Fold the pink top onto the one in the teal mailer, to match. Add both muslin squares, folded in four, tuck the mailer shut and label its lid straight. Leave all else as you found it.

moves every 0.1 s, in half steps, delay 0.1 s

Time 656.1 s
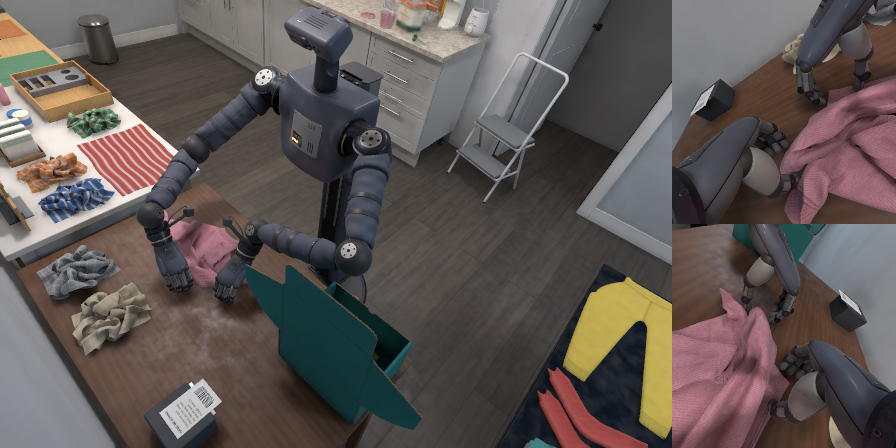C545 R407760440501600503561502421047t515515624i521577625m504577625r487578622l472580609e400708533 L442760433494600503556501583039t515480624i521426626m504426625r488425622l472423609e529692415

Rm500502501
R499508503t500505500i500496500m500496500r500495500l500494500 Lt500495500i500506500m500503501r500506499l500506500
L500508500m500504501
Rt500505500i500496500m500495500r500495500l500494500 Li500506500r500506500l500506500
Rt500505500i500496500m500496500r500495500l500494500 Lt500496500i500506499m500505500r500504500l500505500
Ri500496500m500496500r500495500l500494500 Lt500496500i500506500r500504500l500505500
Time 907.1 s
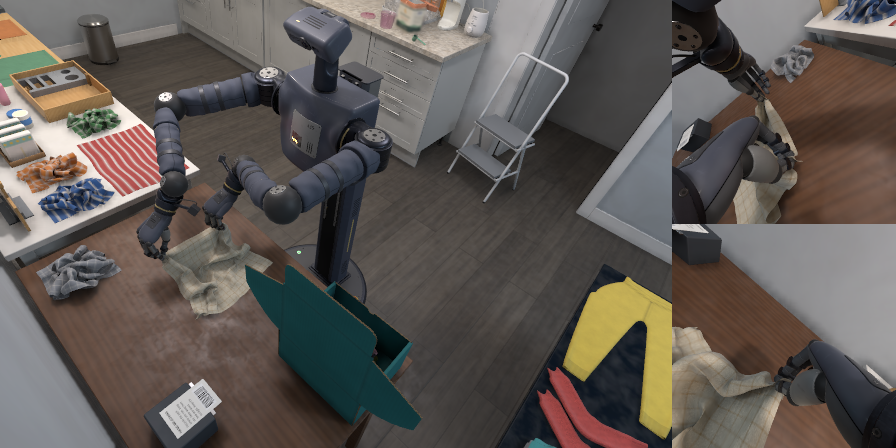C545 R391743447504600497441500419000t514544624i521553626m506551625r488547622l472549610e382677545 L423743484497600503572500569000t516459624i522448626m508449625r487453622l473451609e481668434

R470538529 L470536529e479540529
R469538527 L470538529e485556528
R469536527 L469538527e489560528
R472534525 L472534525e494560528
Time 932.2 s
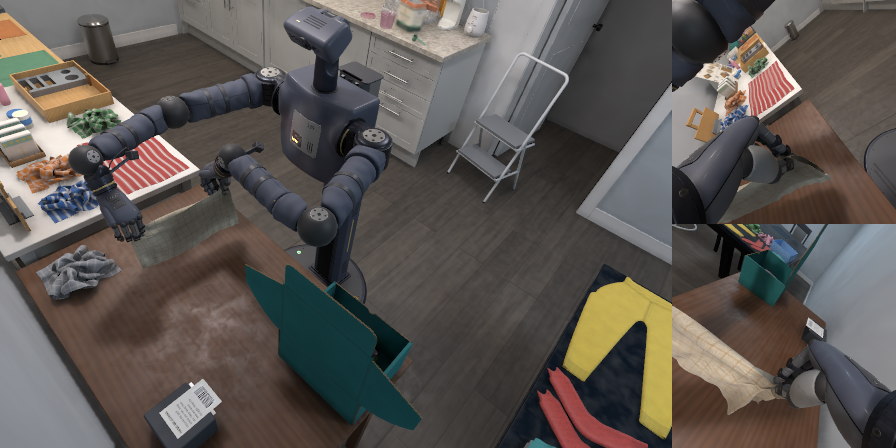C545 R385711439504600504574499433000t514540624i522551626m503551625r487547621l472549609e391668523 L431711490503600504574500433000t515460624i522450626m506450624r488453622l472451609e504668417

hold
hold
hold
hold
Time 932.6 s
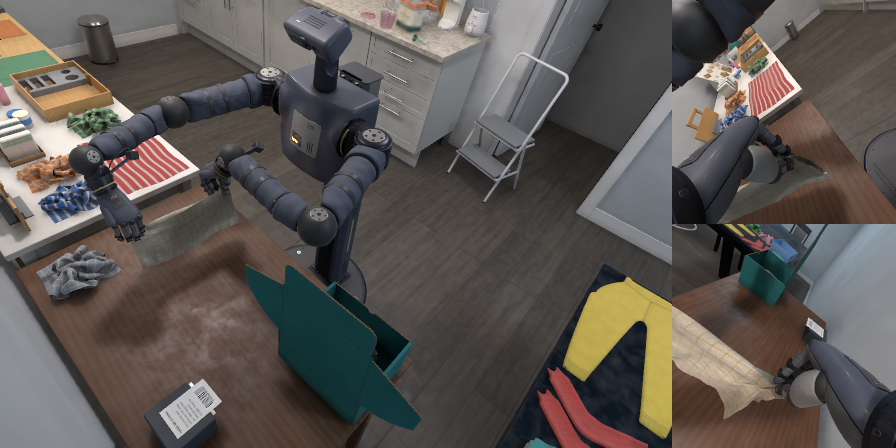C545 R385711439504600504574500433000t514540624i522551626m503551625r487547621l472549609e391668523 L431711490503600504574500433000t515460624i522450626m506450624r488453622l472451609e504668417

hold
hold
hold
hold
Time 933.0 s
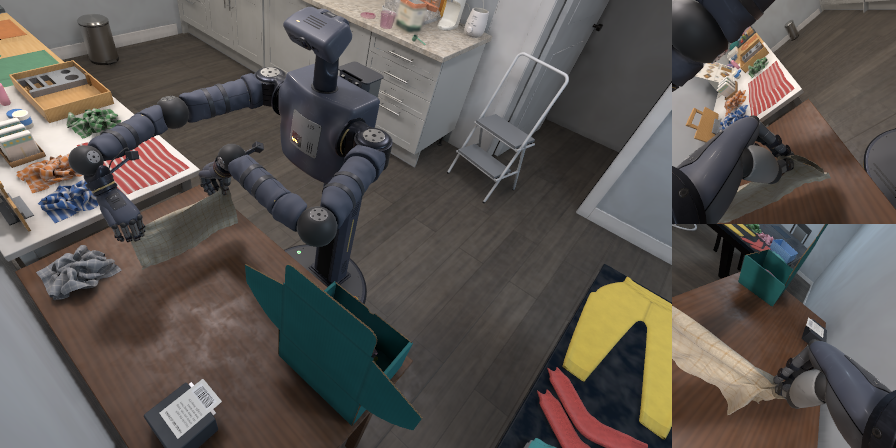C545 R385711439504600504574500433000t514540624i522551626m503551625r487547621l472549609e391668523 L431711490503600504574500433000t515460624i522450626m506450624r488453622l472451609e504668417

hold
hold
hold
hold
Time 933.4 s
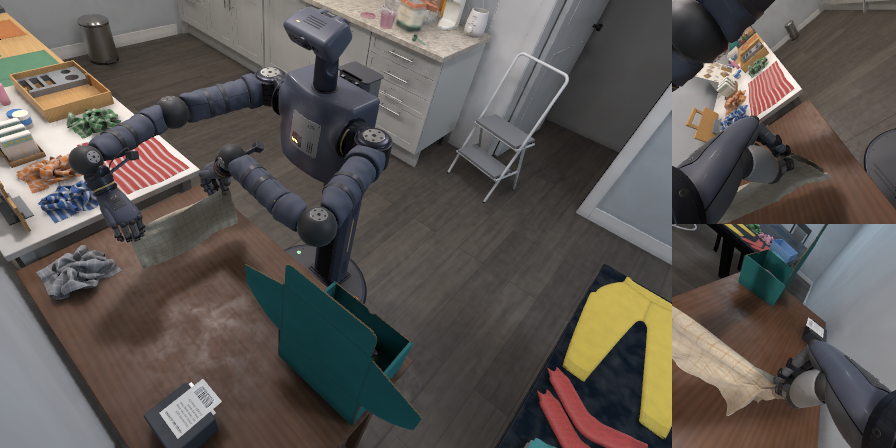C545 R385711439504600504574500433000t514540624i522551626m503551625r487547621l472549609e391668523 L431711490503600504574500433000t515460624i522450626m506450624r488453622l472451609e504668417

hold
R502518499e499502503 L502516499e501502502
R504534498 L501532497502500499500e507508496
R504542500501500502500 L502540495e506520499
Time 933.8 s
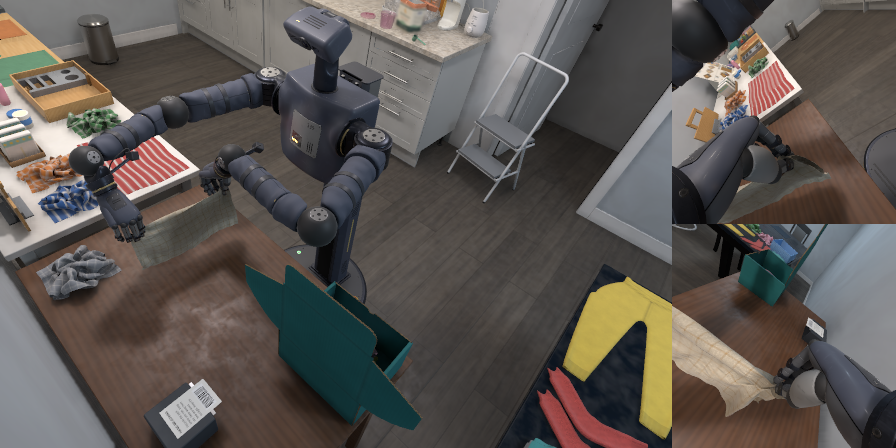C545 R385713439504600504574500433000t514540624i522551626m503551625r487547621l472549609e391669523 L431713490504600504574500433000t515460624i522450626m506450624r488453622l472451609e504669417

R505542497 L504540494
R508538494502500504500 L509538491502498504500
R514534488505500506500 L514534488505498506500
R520534486506500508500 L519532484505500506500
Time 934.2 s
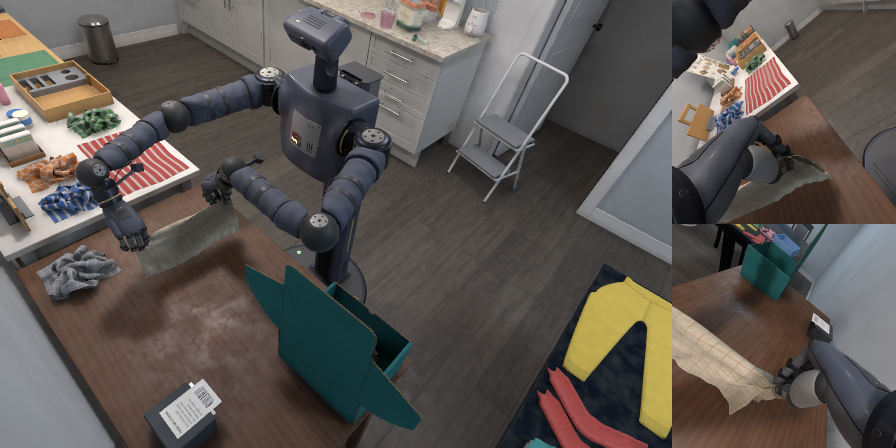C545 R386722438502600505574502433000t514540624i522551626m503551625r487547621l472549609e393672522 L432722488502600506574502433000t515460624i522450626m506450624r488453622l472451609e509675415

R521534483506500508500 L521534483505500506500
R520534481505500506500 L521534483506500508500
R521534480505500506500 L521534480506500508500
R524534481506500508500 L523536479505500506500
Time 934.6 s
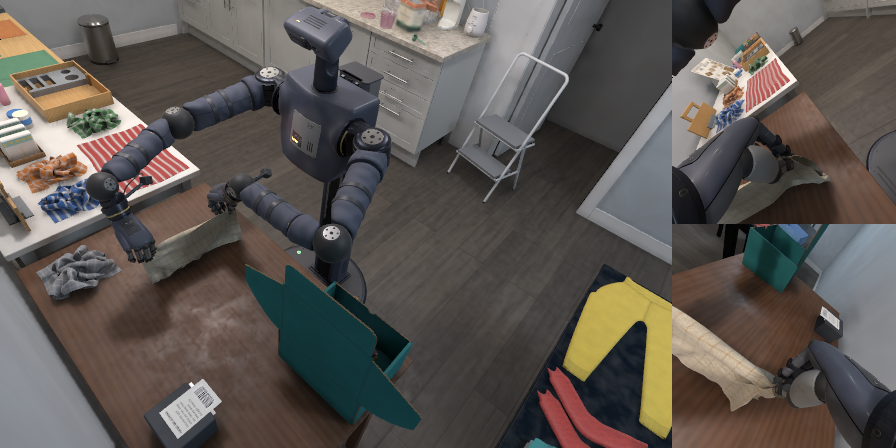C545 R390729434497599510574509433000t514540624i522551626m503551625r487547621l472549609e397675516 L436729485497599510574509433000t515460624i522450626m506450624r488453622l472451609e518681413

R526534480506500508500 L524536481505500506500
R523534479505500506500 L524534481508500507500
R521534480505500506500 L523534479508500507500
R523534479506500508500 L522534478505500506500
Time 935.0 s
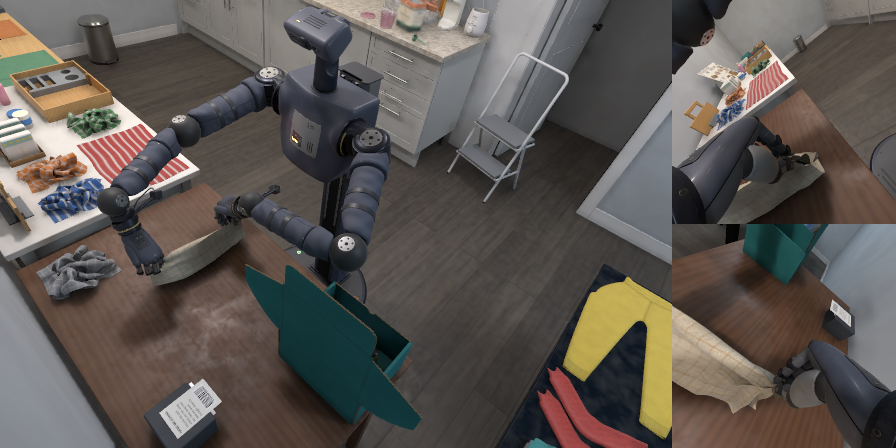C545 R395737430492599514573516434000t514540624i522551626m503551625r487547621l472549609e405677509 L441737480492598515573516434000t515460624i522450626m506450624r488453622l472451609e529686413

R526534476506500508500 L524534477505500506500
R526532476505500506500 L529534477505500506500
R523526484503500505500 L527532478505500506500e543508501
R514512493502500504500 L515520486
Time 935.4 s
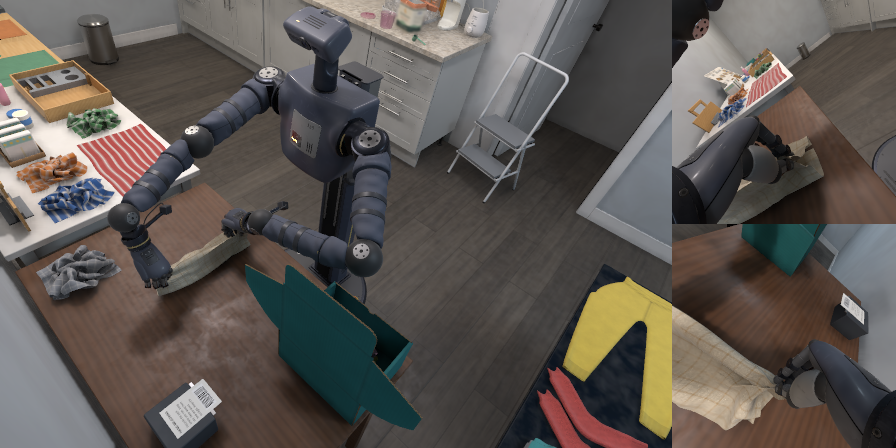C545 R399743426487597519572522434000t514540624i522551626m503551625r487547621l472549609e416678501 L445743476488597519573522435000t515460624i522450626m506450624r488453622l472451609e536689413

L503508496501500502500
hold
hold
hold
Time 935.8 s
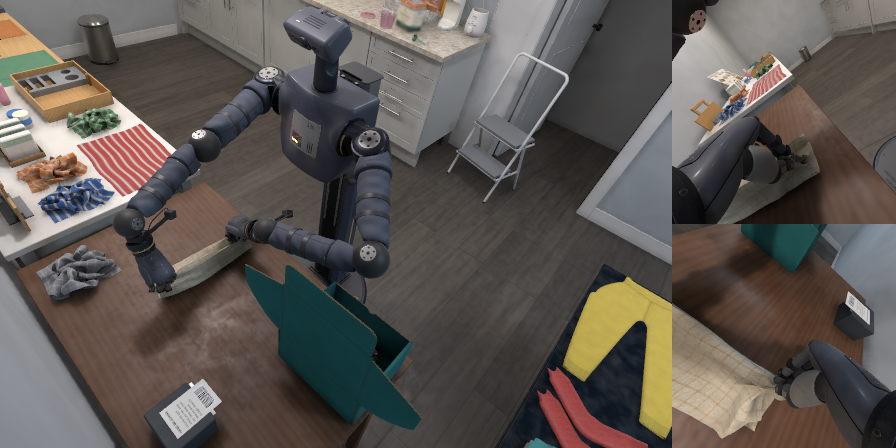C545 R401745425486597519572523434000t514540624i522551626m503551625r487547621l472549609e419678499 L447746474486597520572524435000t515460624i522450626m506450624r488453622l472451609e540690413

hold
hold
R500500500
hold
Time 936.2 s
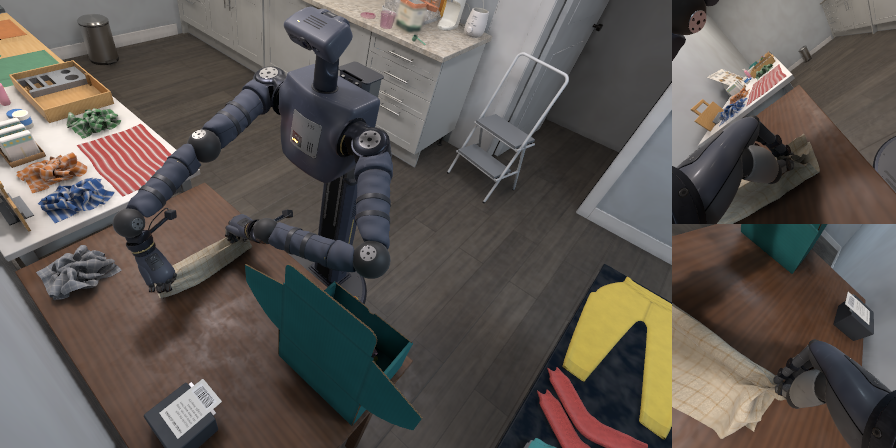C545 R401745425486597519572523434000t514540624i522551626m503551625r487547621l472549609e419678499 L447746474486597520572524435000t515460624i522450626m506450624r488453622l472451609e540690413

hold
hold
R511510495493498504500 L511508495501500502500
R521520489487496505500 L521518489504500503500
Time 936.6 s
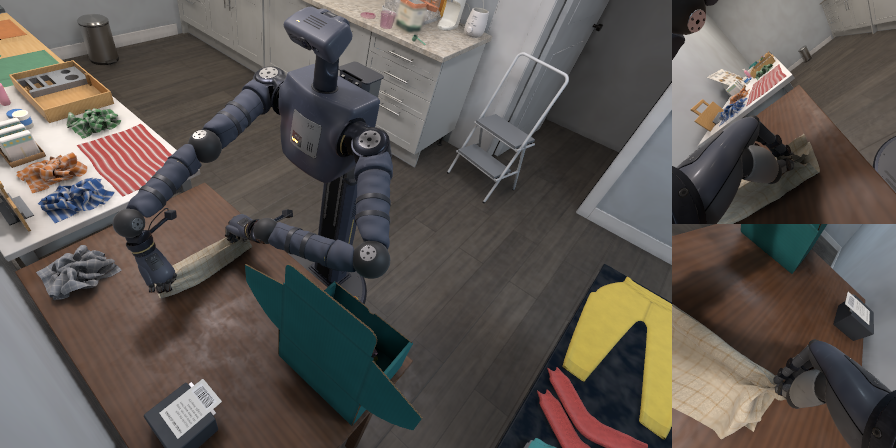C545 R402745424486597519572523434000t514540624i522551626m503551625r487547621l472549609e416679501 L447746474485597520572524435000t515460624i522450626m506450624r488453622l472451609e541690413

R526528489482496505500 L526524489504500503500
R530528485480496505500e466516531 L527524486504500503500
R527524486485498505500 L526522485
R523520488491500505500 L522520487502500504500
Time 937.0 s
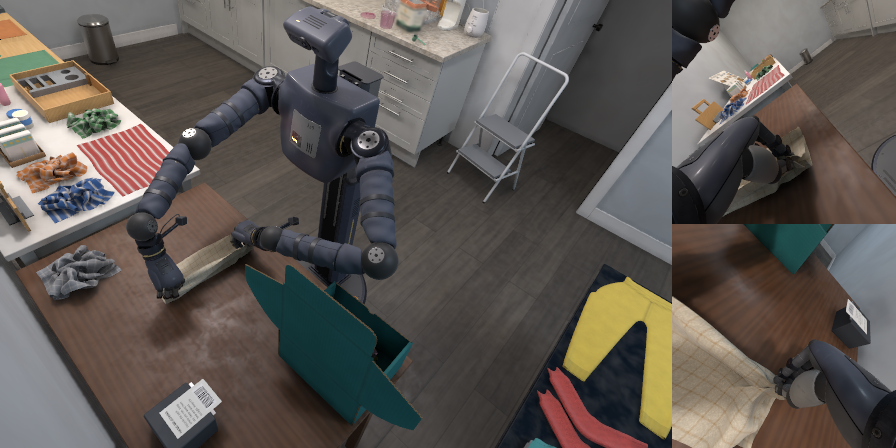C545 R407750421481598507573519434000t514540624i522551626m503551625r487547621l472549609e409682507 L452750472484596522571527436000t515460624i522450626m506450624r488453622l472451609e546692414

R521518489495502503500 L521518487
R519516488495502503500 L521516487501500502500
R521516487493502504500 L521516487503500501500
R521516487493500504500 L518516487504500503500
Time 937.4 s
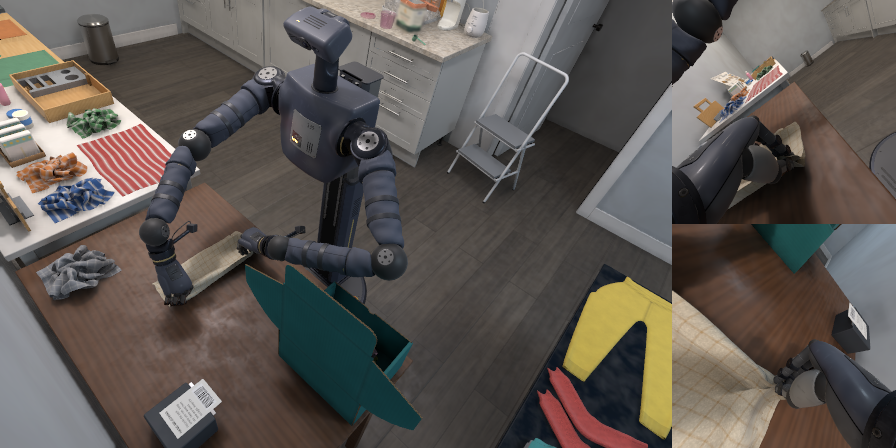C545 R412755418478598502572517432000t514540624i522551626m503551625r487547621l472549609e409685508 L457755468482595524571530436000t515460624i522450626m506450624r488453622l472451609e554693416

R512510492 L512512492
L505504497
R500500500
R498500501500502500500
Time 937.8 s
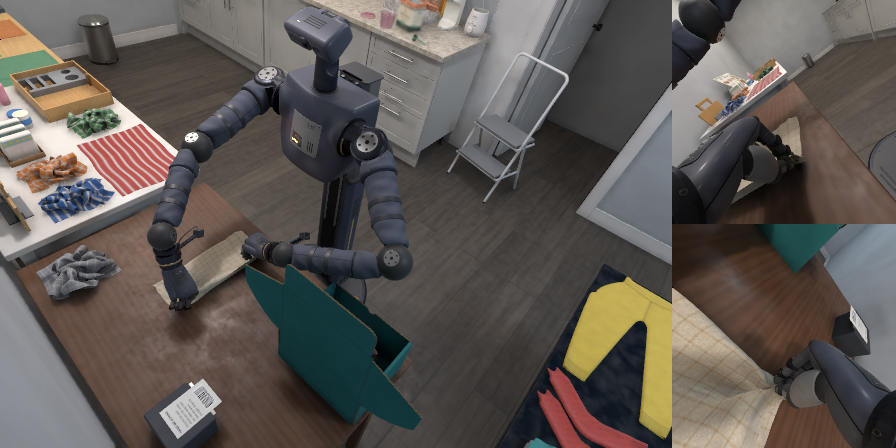C545 R414757416477597499572516432000t514540624i522551626m503551625r487547621l472549609e410686507 L459757467481595525571531436000t515460624i522450626m506450624r488453622l472451609e556694416

hold
hold
hold
hold
hold
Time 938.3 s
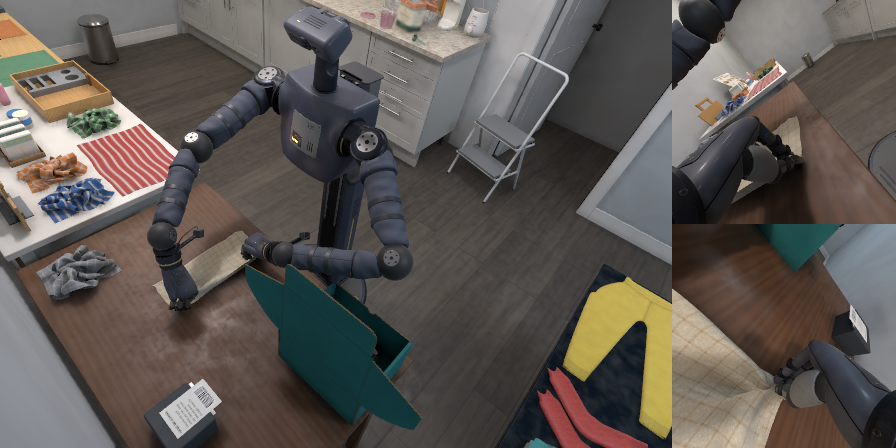C545 R414757417477597500571516431000t514540624i522551626m503551625r487547621l472549609e410686507 L459757467481595525571531436000t515460624i522450626m506450624r488453622l472451609e556694416

R498500501
hold
R498500501
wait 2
R502500499t507538478i497477489m502490495r500501500l500501500 L502500499t506459476i496524487m499509495r500499500l500499500
R505500497498500501500t504520490i499493496m501503499r499510502l498510502 L505500497499500498500t503478489i498507496m498496499r499488502l496490502
R506498495496500500500t502489500i500518501m500520501r499528502l497525503 L506500495t500511500i500482501m498480501r498469502l497477503
